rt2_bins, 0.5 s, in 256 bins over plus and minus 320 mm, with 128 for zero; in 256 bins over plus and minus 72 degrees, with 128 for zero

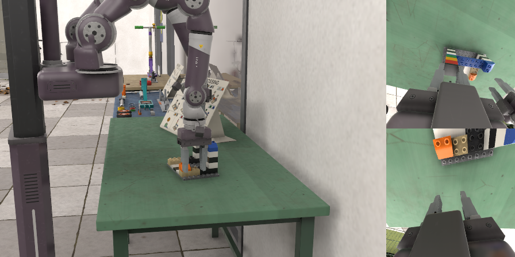R 329 -255 67, -1 0 -100, 100 2 -1, 48. L 426 -22 160, 0 -1 -100, 2 -100 1, 31. Base. Camera -101 -1500 480, 32 92 -22, 95 -33 0

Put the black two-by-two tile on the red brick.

0 103 89 137 129 128 128 126 128 128 132 128 128 128 124 128 128 128
